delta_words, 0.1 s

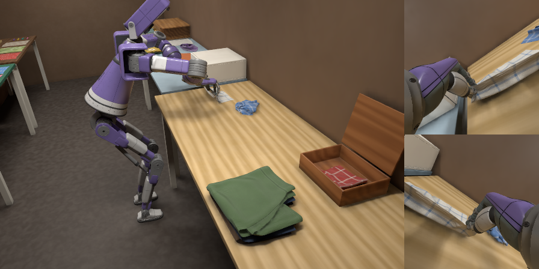R 44 755 1884, 37 92 12, 88 -39 28, 0, tips 13 40 124, 21 45 124, 4 50 126, -13 47 122. L -20 755 2089, 37 92 11, -88 39 -28, 0, tips 15 -41 125, 23 -53 126, 2 -47 124, -12 -47 121. Base. Camera 820, -3 49 87, 100 5 0

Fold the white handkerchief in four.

R left 18 down 17 near 6 tipright 2t506533484i498483491m501490495r500501500 L left 19 down 17 near 6 tipright 1t504466482i496522490m502507496 B500500500
